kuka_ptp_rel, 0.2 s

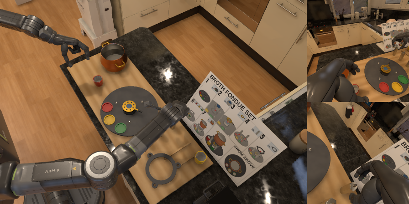R joints 87 30 -95 46 105 -49 -20, 682 -247 115, 0 0 -100, 87 50 0, 40, tips 15 19 124, 24 74 126, 6 74 125, -10 40 66, -21 39 60. L joints 104 68 -97 124 78 -48 73, 442 169 246, 0 -53 -85, -100 0 0, 66, tips 15 -7 125, 24 -87 126, 6 -87 125, -10 -40 66, -22 -39 59. Torso joints 388. Base. Camera 310 -640 1074, 30 45 -84, 84 -55 0

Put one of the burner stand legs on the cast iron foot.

R: PTP_REL {A1 -1.51, A2 -0.72, A3 -0.05, A4 -1.41, A5 0.56, A6 1.26, A7 -1.27}
R: GRIP(27.9)
R: SET_thumb({thumb_x 0.0, thumb_y 8.2, thumb_z -0.5})
R: SET_index({index_x 0.0, index_y -8.9, index_z 0.0})
R: SET_middle({middle_x 0.0, middle_y -7.8, middle_z 0.0})
L: GRIP(66.0)
